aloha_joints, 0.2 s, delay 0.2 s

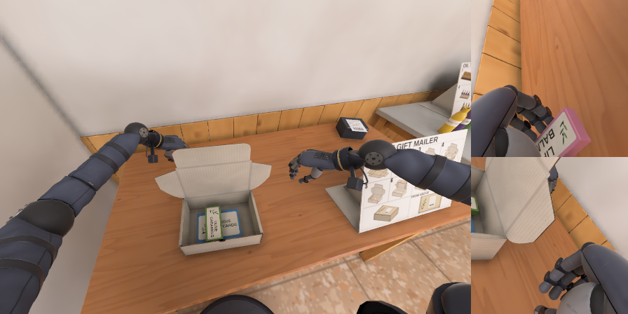R joints 62 85 -72 121 98 -35 -20, 459 -270 933, 14 15 -98, 65 73 21, 14, tips 15 32 125, 21 61 126, 4 61 126, -12 62 122, -27 63 109. L joints 63 28 -57 60 79 -58 -54, 703 166 852, 24 10 -97, -36 93 0, 40, tips 15 -19 124, 21 -74 125, 4 -74 126, -13 -70 122, -28 -70 109. Torso joints 663. Base. Head -8 44. Camera 131 -12 1378, 71 -10 -70, -14 -99 0
[1.098, 0.484, -1.004, 1.048, 1.372, -1.013, -0.947, 0.42, 0.015, -0.019, 0.124, 0.021, -0.074, 0.125, 0.004, -0.074, 0.126, -0.013, -0.070, 0.122, -0.028, -0.070, 0.109, 1.076, 1.478, -1.256, 2.113, 1.703, -0.615, -0.352, 0.14, 0.015, 0.032, 0.125, 0.021, 0.061, 0.126, 0.004, 0.061, 0.126, -0.012, 0.062, 0.122, -0.027, 0.063, 0.109, 0.663, 0.000, 0.000, 0.000, -0.138, 0.768]

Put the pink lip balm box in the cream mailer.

[1.084, 0.682, -0.954, 1.248, 1.342, -1.061, -0.759, 0.26, 0.015, -0.034, 0.121, 0.021, -0.066, 0.123, 0.004, -0.068, 0.124, -0.013, -0.068, 0.121, -0.028, -0.070, 0.109, 1.075, 1.477, -1.257, 2.110, 1.706, -0.615, -0.357, 0.14, 0.015, 0.032, 0.125, 0.021, 0.061, 0.126, 0.004, 0.060, 0.125, -0.012, 0.062, 0.122, -0.027, 0.063, 0.109, 0.663, 0.000, 0.000, 0.000, -0.139, 0.768]
